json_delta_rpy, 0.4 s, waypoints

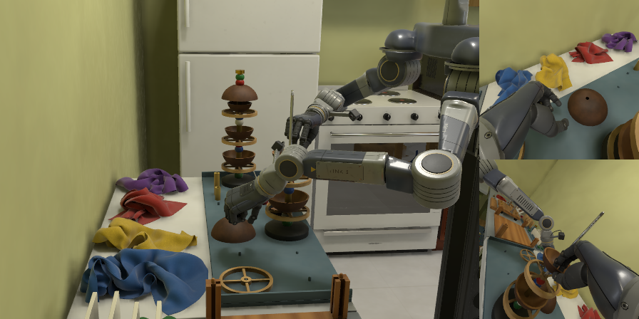R 439 22 226, 38 43 -82, 49 66 57, 0, tips 15 39 124, 24 54 125, 6 53 125, -10 43 56, -22 42 50. L 604 140 88, -6 -42 -91, -99 14 0, 17, tips 15 -24 124, 15 -70 126, 7 -43 74, -10 -40 66, -21 -39 60. Base. Camera 747 1347 601, -11 -95 -28, -99 11 1

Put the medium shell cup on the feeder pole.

{"right": {"position": {"x": -0.6, "y": 0.1, "z": -25.4}, "rotation": {"roll": -0.1, "pitch": 0.1, "yaw": 0.0}, "thumb": {"thumb_x": 0.0, "thumb_y": 1.4, "thumb_z": -0.5}, "index": {"index_x": -0.6, "index_y": -0.4, "index_z": -0.5}, "middle": {"middle_x": 0.1, "middle_y": -0.5, "middle_z": -0.5}, "ring": {"ring_x": -0.1, "ring_y": 0.3, "ring_z": -0.2}, "little": {"little_x": 0.4, "little_y": 0.0, "little_z": 0.0}}, "left": {"position": {"x": -0.1, "y": 0.0, "z": 0.2}, "thumb": {"thumb_x": -0.6, "thumb_y": 0.3, "thumb_z": -0.1}, "index": {"index_x": -0.2, "index_y": 0.3, "index_z": -0.8}, "middle": {"middle_x": -0.1, "middle_y": -0.1, "middle_z": 0.2}, "ring": {"ring_x": -0.1, "ring_y": -0.1, "ring_z": -0.7}, "little": {"little_x": 0.4, "little_y": 0.7, "little_z": -0.5}}}
